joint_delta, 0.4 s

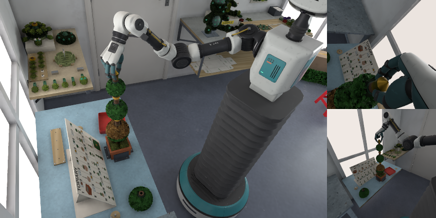R joints 62 33 70 42 -102 -27, 589 -441 566, 0 0 -100, 92 39 -1, 17, tips 16 32 124, 24 64 125, 5 63 124, -10 42 58, -21 41 53. Torso joints 454. Base. Camera 1036 241 1197, -53 -46 -71, -73 68 11

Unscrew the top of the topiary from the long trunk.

R568499377556468315485t501526490i498486495m500487495r499501499l500501499 B500500500
